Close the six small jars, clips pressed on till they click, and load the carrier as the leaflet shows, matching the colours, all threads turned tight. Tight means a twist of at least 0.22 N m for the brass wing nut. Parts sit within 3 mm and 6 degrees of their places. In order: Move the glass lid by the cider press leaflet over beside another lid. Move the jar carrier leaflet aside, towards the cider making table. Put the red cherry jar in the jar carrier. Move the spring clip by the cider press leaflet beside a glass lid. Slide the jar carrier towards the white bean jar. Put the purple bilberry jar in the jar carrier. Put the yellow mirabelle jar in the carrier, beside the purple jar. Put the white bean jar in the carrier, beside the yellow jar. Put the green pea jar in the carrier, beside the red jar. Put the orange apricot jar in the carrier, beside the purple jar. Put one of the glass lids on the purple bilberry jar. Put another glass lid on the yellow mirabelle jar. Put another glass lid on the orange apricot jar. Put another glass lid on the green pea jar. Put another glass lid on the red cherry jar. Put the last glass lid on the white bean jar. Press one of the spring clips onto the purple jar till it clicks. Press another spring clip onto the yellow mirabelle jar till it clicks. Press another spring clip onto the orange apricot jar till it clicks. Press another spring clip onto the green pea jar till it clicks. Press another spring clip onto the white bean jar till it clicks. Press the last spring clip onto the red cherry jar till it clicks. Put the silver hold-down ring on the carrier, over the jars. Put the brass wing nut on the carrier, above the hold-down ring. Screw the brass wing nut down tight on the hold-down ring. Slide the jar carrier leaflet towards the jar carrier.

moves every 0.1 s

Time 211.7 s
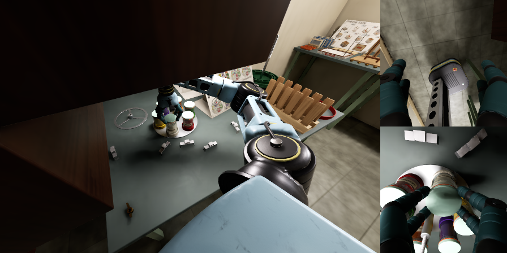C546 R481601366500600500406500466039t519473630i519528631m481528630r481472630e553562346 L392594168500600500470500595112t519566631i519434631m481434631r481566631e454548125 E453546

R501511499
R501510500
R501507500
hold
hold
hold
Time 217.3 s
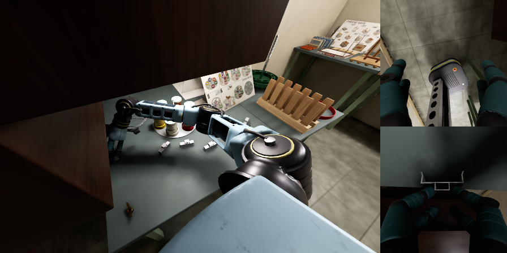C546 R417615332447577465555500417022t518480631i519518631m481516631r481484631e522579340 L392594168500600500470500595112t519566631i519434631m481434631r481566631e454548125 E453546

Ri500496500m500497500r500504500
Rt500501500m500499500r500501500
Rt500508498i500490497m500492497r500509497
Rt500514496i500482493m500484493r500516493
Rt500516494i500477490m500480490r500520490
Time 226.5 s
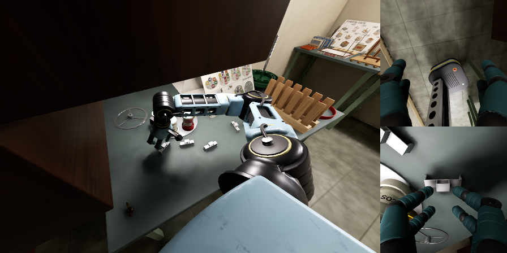C546 R471614342478597513449500414027t519478631i519521631m481521631r481479631e559568344 L392594168500600500470500595112t519566631i519434631m481434631r481566631e454548125 E453546

Rt500505499i500493498m500492498r500507498
Rt500503500i500496500m500496500r500503500
Rt500504500i500496500m500496500r500503500
Ri500502501r500502501
Rt500499500m500497501r500503501
Rt500501500i500498500m500499500r500500501
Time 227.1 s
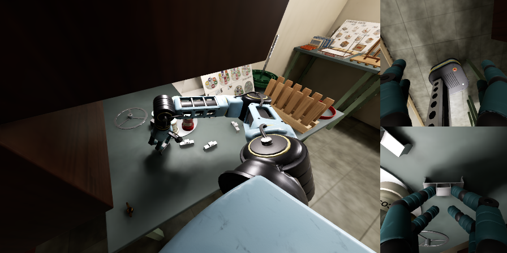C546 R471616342478597513449500414021t519481631i519518631m481514631r481485631e559569344 L392594168500600500470500595112t519566631i519434631m481434631r481566631e454548125 E453546

Rt500507498i500489497m500492497r500508497
Rt500512496i500481493m500484493r500516493
R501500500t500515494i500477490m500481490r500519490
R501488500i500479490m500487493r500513493
R501473500t500515494i500478490m500488494r500512494
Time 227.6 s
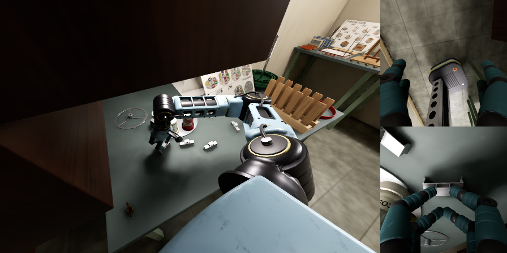C546 R471615342478597513449500414016t518483630i519516630m481505627r481494627e559568344 L392594168500600500470500595112t519566631i519434631m481434631r481566631e454548125 E453546

R500456500t500513496i500481492m500492496r500508496
R500445500t500508498i500488496m500498500r500502500
R500440502500501500500t500510497i500485494m500496498r500504498
R499440507500503500500t500511496i500483493m500493497r500507497
R495449523500510500500t500513495i500480491m500491495r500509495
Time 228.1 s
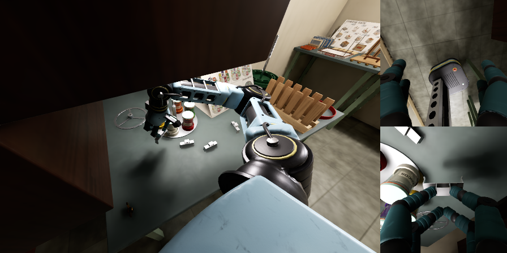C546 R471594343478597513447500415017t518483631i519516631m481505628r481493628e556564346 L392594168500600500470500595112t519566631i519434631m481434631r481566631e454548125 E453546

R491461541500518500500t500514494i500478490m500489494r500511494
R486480558500525500500i500477490m500488494r500512494
R484494568500529500500t500514494
R483504572501531500500t500514495
R484508570501531500500
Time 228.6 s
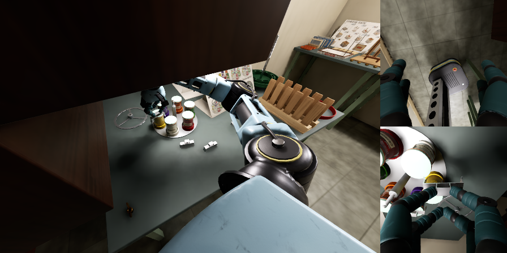C546 R465587367484597519422499438016t518484630i519516631m481505627r481494627e546562347 L392594168500600500470500595112t519566631i519434631m481434631r481566631e454548125 E453546

R487508559502526500500
R491506545502520500500
R495504528502513500500
hold
hold
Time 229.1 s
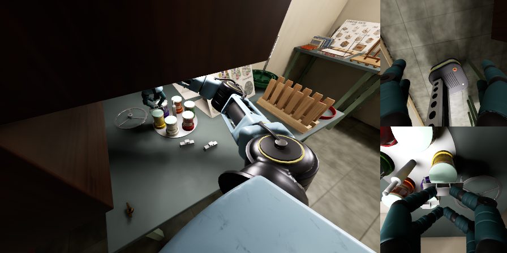C546 R462589382489597522410500457016t518484630i519516631m481505627r481494627e537561347 L392594168500600500470500595112t519566631i519434631m481434631r481566631e454548125 E453546

Rt500510497i500484494m500495498r500506498
Rt500506498i500489496m500501500r500501500
hold
R500502500501499500500m500499499r500501499
R499507502501498500500i500489496
R498511502
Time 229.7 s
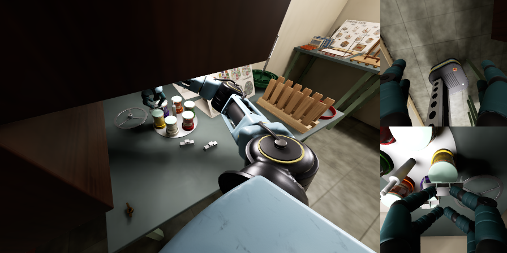C546 R461591382489597524410500456017t518483631i519516631m481507628r481493628e537562347 L392594168500600500470500595112t519566631i519434631m481434631r481566631e454548125 E453546

R499513502500498500500
R500514501
R500517500
R501519500
R501521499
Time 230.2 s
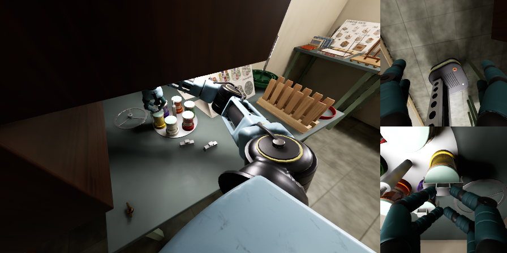C546 R461597383489597523411500455017t518483631i519516631m481507628r481493628e537564347 L392594168500600500470500595112t519566631i519434631m481434631r481566631e454548125 E453546

R501517500500500501500
hold
R501512500t500509498i500488496m500496499r500504499
Rt500510497i500485495m500494498r500506498
Rt501512497i500483494m500492497r500508497
Rt501513495i500481492m500491495r500509495
Rt501515494i500478490m500488493r500512493
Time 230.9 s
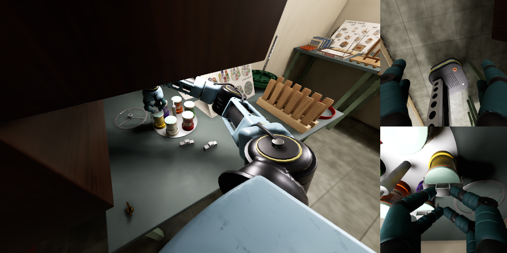C546 R460598383488597523411500455017t518483630i519516630m481505627r481494628e537565348 L392594168500600500470500595112t519566631i519434631m481434631r481566631e454548126 E453546

R501513501
R501514501
Ri500478491
hold
hold
R501515501
R501516501
R501517501
hold
hold
R501518501
R501519501
R501520501
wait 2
R501511501
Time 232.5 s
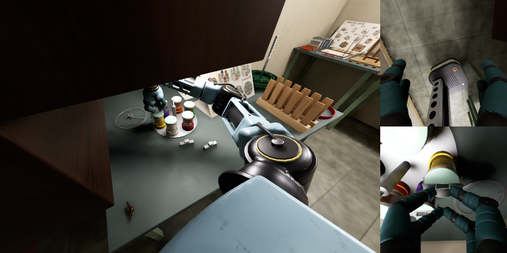C546 R460599384488597523411499455016t518483629i519515629m481505627r481494627e537565348 L392594168500600500470500595112t519566631i519434631m481434631r481566631e454548126 E453546

R501502501
R500492502
R500483502
R500475501
R501472499t500510498i500484494m500495498r500505498
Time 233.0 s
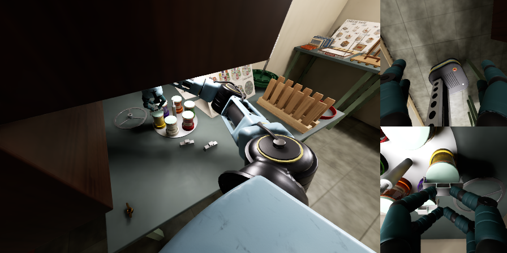C546 R461593383488597523411500455016t519484630i519516631m481505627r481494627e537563347 L392593168500600500470500595112t519566631i519434631m481434631r481566631e454548125 E453546

R502479498t500506499i500490496m500500501r500500501
Ri500489496
R501496500m500499499r500501499
hold
hold
hold
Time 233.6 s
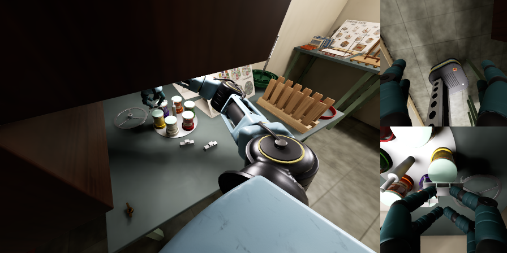C546 R461590383488597523411500455017t519483631i519516631m481506628r481492628e536561347 L392594168500600500470500595112t519566631i519434631m481434631r481566631e454548125 E453546

R503503497
R504506495
R504510495
R503512497
R502516499
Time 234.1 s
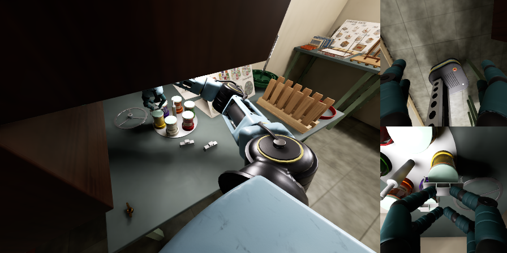C546 R462593381488597523411500455017t519483631i519516631m481506628r481492628e538563347 L392594168500600500470500595112t519566631i519434631m481434631r481566631e454548125 E453546

R501519500
R501520500
R501520499
R501514499
R501511499t500508498i501488496m500498499r500503499
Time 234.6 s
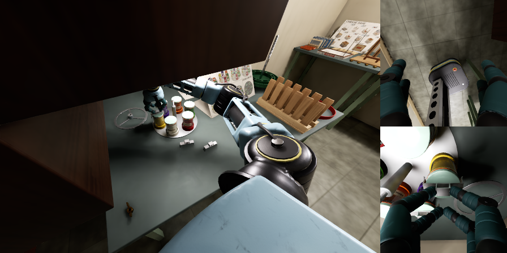C546 R461598382488596524411500455017t519483630i519516630m481506628r481492628e539565348 L392594168500600500470500595112t519566631i519434631m481434631r481566631e454548126 E453546

Rt500509497i500486495m500495498r500505498
Rt500511496i500484494m500493497r500507497
Rt500512496i500482493m500491496r500509496
Rt500514495i500480492m500490495r500510495
R501507500t500515495i500478491m500489494r500512494
R501502500i500479491r500511494
R501500500t500507498i500489497m500495498r500505498
R501499500t500499500i500501500m500501500r500499500
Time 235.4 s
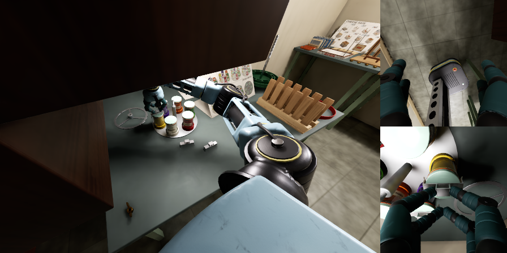C546 R461598382488597523411500455017t518483630i519516630m481505627r481494628e538565347 L392594168500600500470500595112t519566631i519434631m481434631r481566631e454548125 E453546

Rt500497500i500502500m500502500r500498500
Rt500496500i500504500m500504500r500496500
Rt500497500
Rt500499500
Rt500501500i500502500
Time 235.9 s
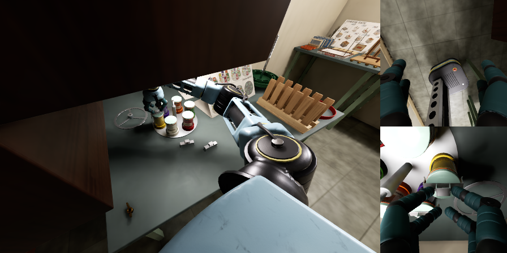C546 R461598381488597523411500455025t518479630i519520630m481509628r481489628e539565347 L392594168500600500470500595112t519566631i519434631m481434631r481566631e454548125 E453546

Ri500501500m500504501r500496501
R502494499500499500500t500500501i500501500m500509502r500492502
R504483498500498499500m500510502r500491502
R512475494499492498500t500499500i500501500m500508502r500493502
R526472488499484497500i500501501m500505502e522487502
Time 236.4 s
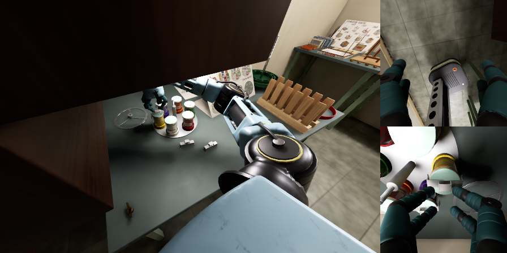C546 R463593380488597522413501451026t518479631i519521630m481519630r481480630e539563347 L392594168500600500470500595112t519566631i519434631m481434631r481566631e454548125 E453546

R543474483498475495500t500495500i500505501m500507501r500493501e540487500
R558476481497468494500e552486497
R568482481496465493500e560486492
R573488483496464493500i500502500
R576494485496465493500m500501500
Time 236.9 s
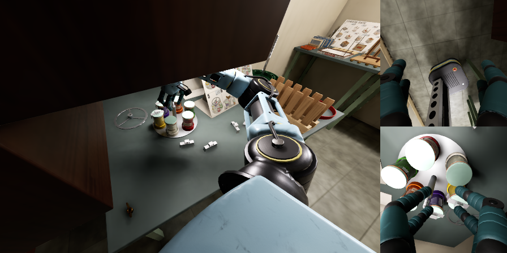C546 R486585373488598515441505419035t518474631i519526631m481525631r481475631e559558346 L392594168500600500470500595112t519566631i519434631m481434631r481566631e454548125 E453546

R578500488496467493500
R578505490496469493500
R578509493496471493500
R578512495497472494500
R578515498497474494500
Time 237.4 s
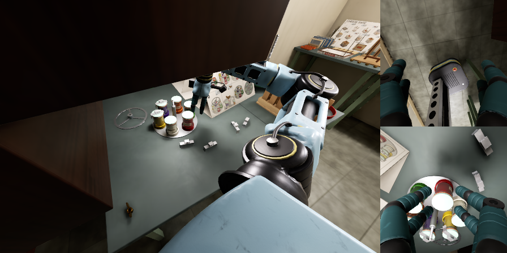C546 R517588370492599506480505402036t518474631i519526631m481526631r481474631e585548332 L392594168500600500470500595112t519566631i519434631m481434631r481566631e454548125 E453546

R577518499497475494500
R575520501497477495500e532477457
R572521502498478495500
R567521503498480496500
R561520504498482496500
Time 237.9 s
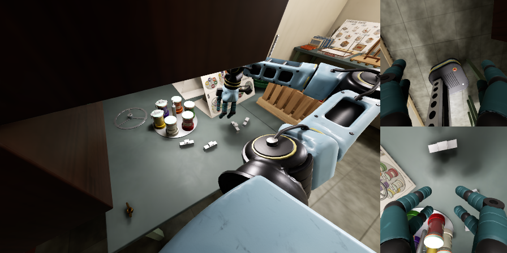C546 R545597371497600501511502401036t518474631i519526631m481526631r481474631e598538315 L391594168500600500470500595112t519566631i519434631m481434631r481566631e454548125 E453546

R554519504499484496500
R544522504499488497500
R529528502500492498500
R516528501
R507520500
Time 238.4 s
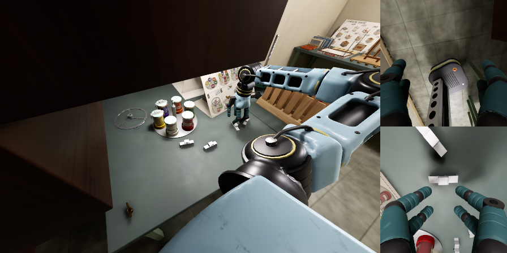C546 R559607372499600500524500403036t518474631i519526631m481526631r481474631e600536310 L391594168500600500470500595112t519566631i519434631m481434631r481566631e454548125 E453546

hold
R500503500500500499500
hold
hold
R499510499500499500500
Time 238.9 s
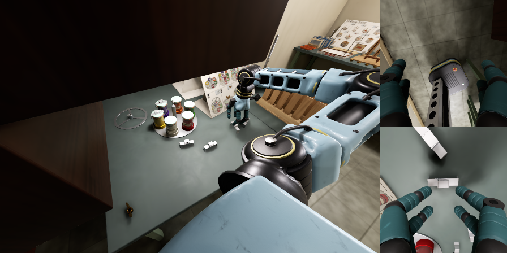C546 R560608372500600500524500403036t518474631i519526631m481526631r481474631e600536310 L391594168500600500470500595112t519566631i519434631m481434631r481566631e454548125 E453546

R499520499t500504500i500496500m500496500r500504500
R499528499t500504499i500493498m500494499r500506499
R499528499500499500500t500504500i500495500m500496500r500504500
R500520499t500506500i500495500m500495500r500505500e499505504
Rt500505499i500493498m500493498r500507498
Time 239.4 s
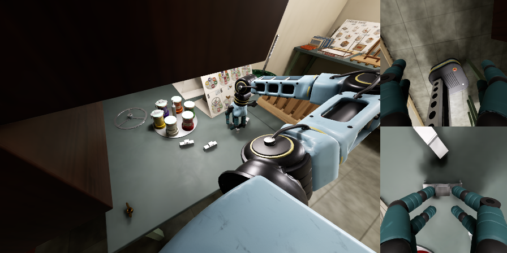C546 R559617372500600499526499403023t518481631i519519631m481520631r481480631e599537312 L391594168500600500470500595112t519566631i519434631m481434631r481566631e454548125 E453546

Rt500503500i500496500m500497500r500503500
R500501499t500504501i500501501m500497501r500503501
Rt500498501i500502501
Rm500497501r500503501
Rt500504498i500493498m500495498r500505498
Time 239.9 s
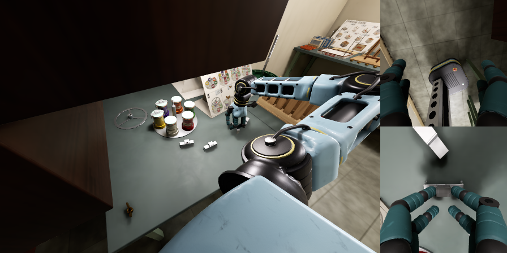C546 R559618372500600500526500403021t518482631i519519631m481515631r481485631e600538313 L391594168500600500470500595112t519566631i519434631m481434631r481566631e454548125 E453546

Rt500511497i500485495m500488495r500513495
Rt500516494i500477490m500481490r500519490
R500499500m500484492
R500487500t500515494i500477490r500511494
R500472500
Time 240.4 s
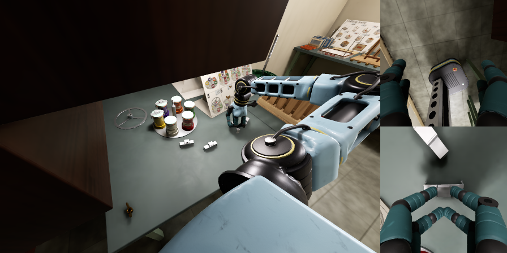C546 R559616372500600500526500403016t518484630i519517630m481506627r481495627e600538312 L391594168500600500470500595112t519566631i519434631m481434631r481566631e454548125 E453546

R498456500500499500500
R495446500500497500500
R482445502500489500500e499502503
R467450504500480500500
R449464507500469500500
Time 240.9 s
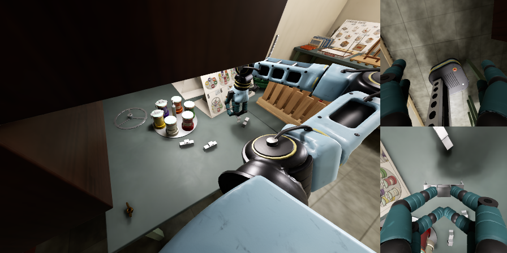C546 R553596373500600500538500408016t518484630i519517631m481506627r481495627e600537312 L391594168500600500470500595112t519566631i519434631m481434631r481566631e454548125 E453546

R436477509500461500500
R428487511499456500500
R426492514499454500500
R427494518500454501500
R429494523500454501500
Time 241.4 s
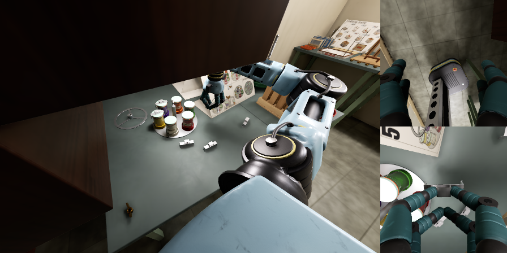C546 R526591378500600500584499445016t518484630i519517631m481506627r481495627e587547330 L392594168500600500470500595112t519566631i519434631m481434631r481566631e454548125 E453546

R432494529500454501500
R434494535501454501500
R437494541501454501500e424518532
R439494544501454500500
R443493546502455500500
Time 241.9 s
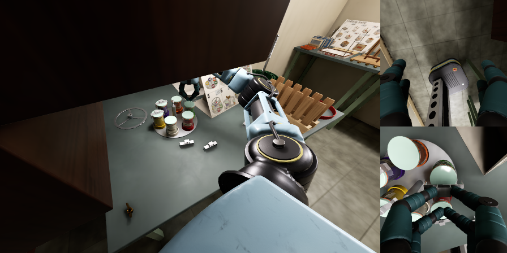C546 R500589394500600498600501505016t518484630i519517631m481506627r481495627e559557346 L392594168500600500470500595112t519566631i519434631m481434631r481566631e454548125 E453546

R448494544502458500500
R460501534503466500500
R473508524503476500500
R486510513
R494506507502494500500
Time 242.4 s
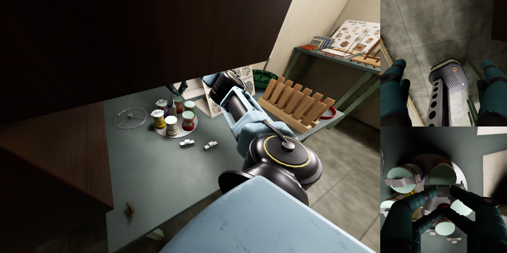C546 R487590405500600499591500542016t518484630i519517631m481506627r481495627e535554348 L392594168500600500470500595112t519566631i519434631m481434631r481566631e454548125 E453546

hold
hold
hold
hold
R501503500501501500500
R500507500
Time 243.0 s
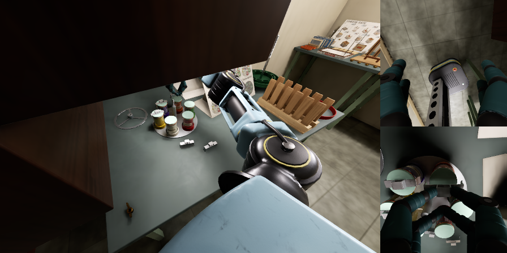C546 R487591406500600500591500542016t518484630i519517631m481506627r481495627e534554348 L392594168500600500470500595112t519566631i519434631m481434631r481566631e454548125 E453546

R500511500
R500513499
R501516499
R501518499500500501500
R501520499
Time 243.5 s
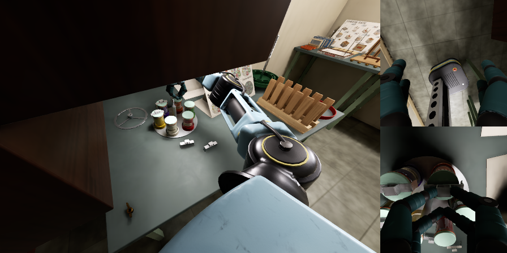C546 R487597405500600500591500542016t518484630i519517631m481506627r481495627e535556348 L392594168500600500470500595112t519566631i519434631m481434631r481566631e454548125 E453546

R500519500
R501514500
hold
hold
hold
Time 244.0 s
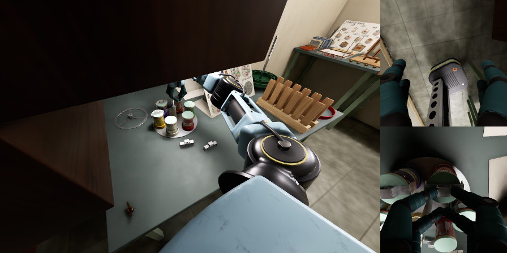C546 R486600406499600502591500542016t518485630i519517630m481506627r481495627e535558349 L392594168500600500470500595112t519566631i519434631m481434631r481566631e454548126 E453546

hold
hold
R501504500t500513495i500479492m500491496r500509496
R501500500t500510497i500485495m500494498r500506498
R501499500t500503499i500495498m500498499r500502499
Rt500499500i500501500m500501500r500499500
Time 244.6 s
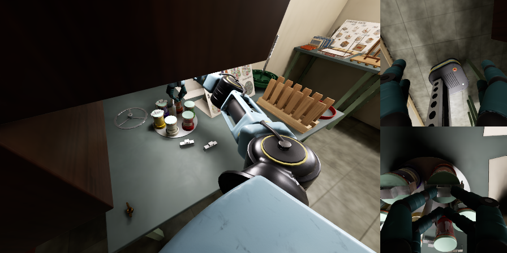C546 R486599406500600501591500542018t518484630i519518630m481507627r481494628e536558348 L392594168500600500470500595112t519566631i519434631m481434631r481566631e454548125 E453546

Rt500497500i500503500m500503500r500497500
R501500500t500496500i500504500m500504500r500496500
hold
hold
Rt500498500i500502500
R501498499i500502500
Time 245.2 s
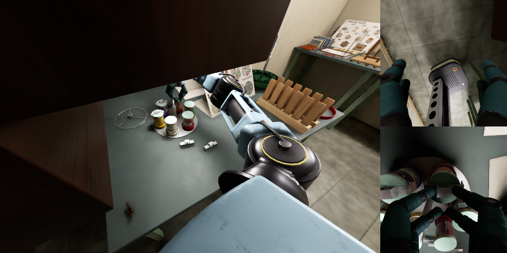C546 R486599406500600500591500542025t518480630i519521630m481511628r481490628e535557348 L392594168500600500470500595112t519566631i519434631m481434631r481566631e454548125 E453546

R501489499i500502500
R503479498i500501500m500502500r500498500
R513474493500498500500i500499501m500507502r500493502
R526476487500496500500t500496501i500503501m500512503r500487503
R542486478500493500500t500495501m500512503r500488503
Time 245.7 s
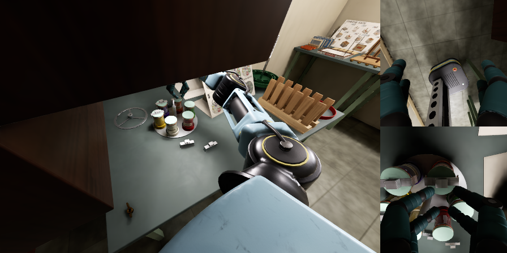C546 R489593404500600501590500543028t518478630i519523631m481517629r481483629e539556348 L392594168500600500470500595112t519566631i519434631m481434631r481566631e454548125 E453546

R555497471499491500500r500491502
R563505467499490499500i500502500m500505501
R567508465499489499500
R568510466499489500500
R569510467498489500500m500501500r500499500
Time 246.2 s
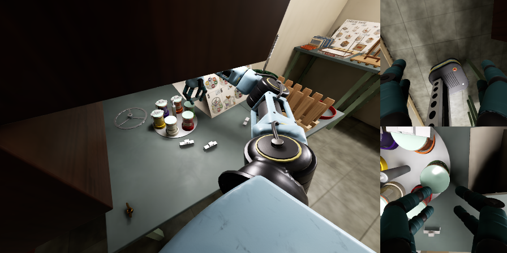C546 R512594393500600502584499555036t518474631i519526631m481525631r481475631e568556342 L392594168500600500470500595112t519566631i519434631m481434631r481566631e454548125 E453546

R570510471498489500500
R571510474498489500500
R573510478498489500500
R574510482499489500500
R575510487499489500500e533473457
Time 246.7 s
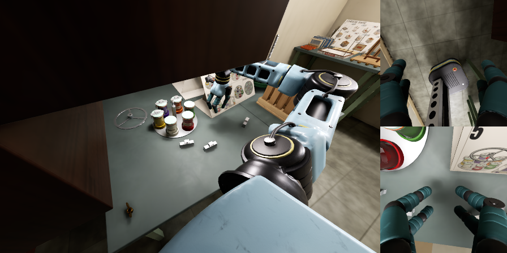C546 R540598383499600501574500567036t518474631i519526631m481526631r481474631e591543326 L391594168500600500470500595112t519566631i519434631m481434631r481566631e454548125 E453546

R575510491499489500500
R574510495499489500500
R574510497499489499500
R574509498500489499500
R571510498500490499500
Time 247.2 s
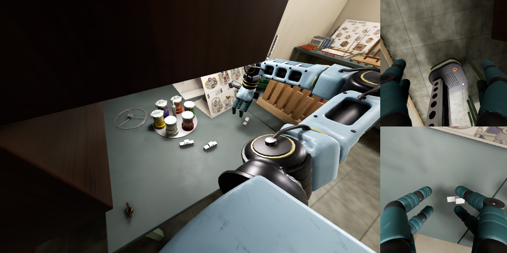C546 R569602381499600500563500578036t518474631i519526631m481526631r481474631e600537312 L391594168500600500470500595112t519566631i519434631m481434631r481566631e454548125 E453546

R557514498500492499500
R539518499500494499500
R521515500
R509509500
hold
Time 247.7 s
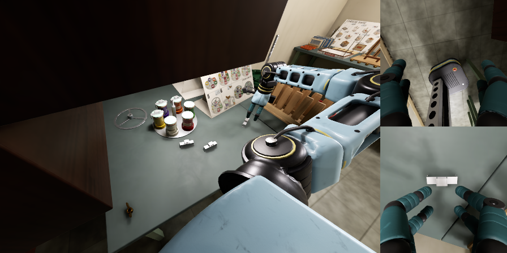C546 R585608381500600500556500583036t518474631i519526631m481526631r481474631e601536308 L391594168500600500470500595112t519566631i519434631m481434631r481566631e454548125 E453546

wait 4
R499500500
hold
hold
R498510500
R498521499t500504500i500496500m500496500r500504500e500507503
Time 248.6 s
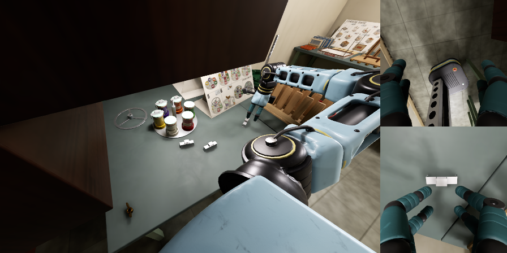C546 R585609381500600500556500583036t518474631i519526631m481526631r481474631e601536308 L391594168500600500470500595112t519566631i519434631m481434631r481566631e454548125 E453546

R498528499t500504499i500494499m500494499r500506499
R499528499t500503500i500497500m500497500r500503500
R500520500t500505499i500492498m500492498r500508498
Rt500499500i500500501m500500501r500500501
Rt500499501r500499501
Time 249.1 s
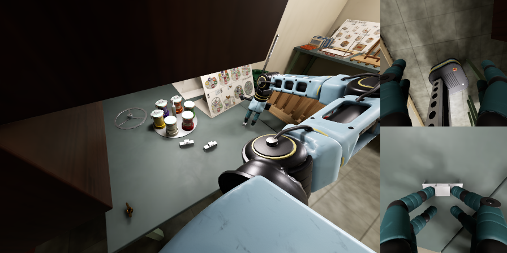C546 R585618381500600500556500583023t518480630i519519630m481519630r481481630e601538310 L391594168500600500470500595112t519566631i519434631m481434631r481566631e454548125 E453546

Rt500503501i500497501m500497501r500503501
Rm500495500r500505500
Rt500505500i500495500m500494500r500506500
R500502500500500500500t500506500i500498500m500495500r500505500
Rt500506500i500499500
